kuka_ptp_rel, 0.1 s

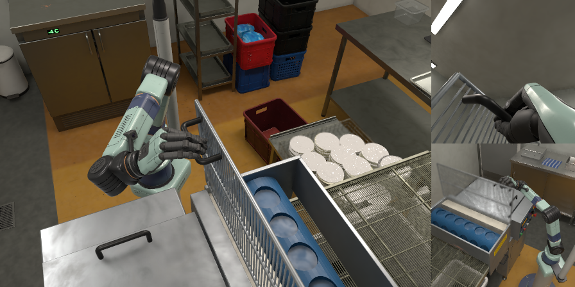R joints 104 -18 114 84 138 99 -79, 328 379 1426, -41 91 -9, 5 12 99, 0, tips 16 43 124, 22 50 126, 7 45 124, -12 57 121, -27 62 109. Camera 814 624 2005, -63 -27 -73, -39 92 -1

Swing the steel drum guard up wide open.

PTP_REL {A1 1.03, A2 -0.49, A3 0.39, A4 0.20, A5 1.06, A6 0.79, A7 0.52}
